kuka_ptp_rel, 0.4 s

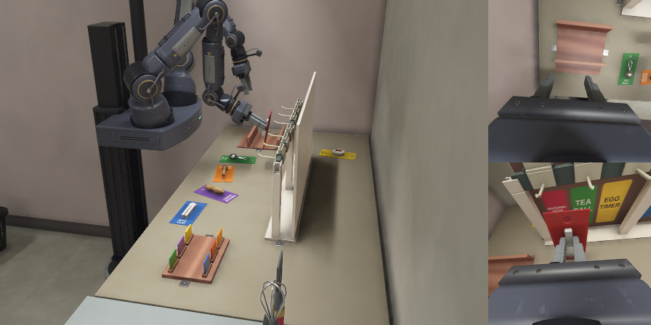R joints -38 58 -8 131 37 -64 -8, 461 -30 168, 87 5 -50, 2 -100 -5, 13. L joints 12 3 0 136 -37 26 16, 336 281 222, 26 0 -97, 0 -100 0, 59. Torso joints 567. Base. Camera 732 -1627 717, -20 90 -40, 98 21 0

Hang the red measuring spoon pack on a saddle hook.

R: PTP_REL {A1 -6.47, A2 6.06, A3 0.51, A4 -7.34, A5 8.25, A6 -8.47, A7 -2.66}
R: GRIP(9.4)
L: PTP_REL {A1 -0.03, A2 0.04, A3 0.02, A4 -0.03, A5 -0.04, A6 0.02, A7 0.09}
